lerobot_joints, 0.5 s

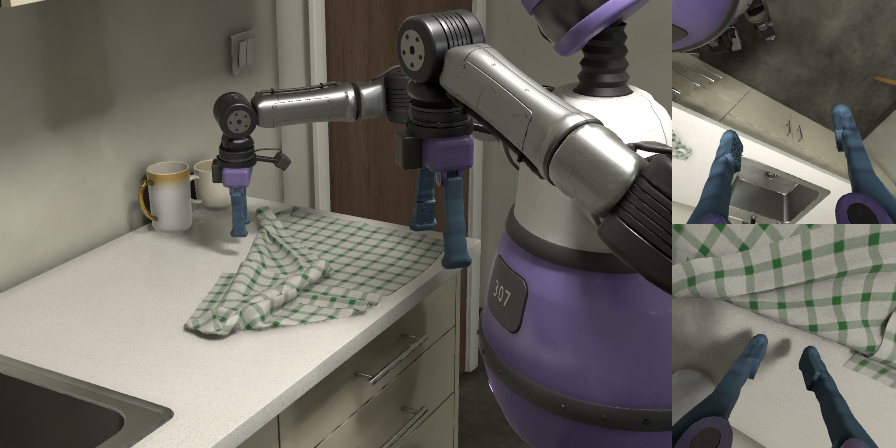R joints 52 78 -53 83 78 -89 17, 442 -604 59, 0 -9 -100, 25 96 -9, 38. L joints 121 53 -83 119 -57 108 -108, 340 232 328, 0 0 -100, 0 100 0, 100. Torso joints 291. Camera 698 1293 763, -21 -91 -35, -97 23 -2
{"right_j1.pos": 51.8, "right_j2.pos": 78.2, "right_j3.pos": -52.7, "right_j4.pos": 83.3, "right_j5.pos": 77.5, "right_j6.pos": -89.4, "right_j7.pos": 17.3, "right_grip.pos": 38, "left_j1.pos": 121.1, "left_j2.pos": 53.4, "left_j3.pos": -83.1, "left_j4.pos": 118.9, "left_j5.pos": -57.0, "left_j6.pos": 107.6, "left_j7.pos": -108.1, "left_grip.pos": 100, "t1.pos": 291.2}

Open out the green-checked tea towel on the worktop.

{"right_j1.pos": 52.9, "right_j2.pos": 68.2, "right_j3.pos": -51.7, "right_j4.pos": 88.7, "right_j5.pos": 75.9, "right_j6.pos": -93.2, "right_j7.pos": 37.8, "right_grip.pos": 38, "left_j1.pos": 121.1, "left_j2.pos": 53.4, "left_j3.pos": -83.1, "left_j4.pos": 118.9, "left_j5.pos": -57.0, "left_j6.pos": 107.6, "left_j7.pos": -108.1, "left_grip.pos": 100, "t1.pos": 291.2}
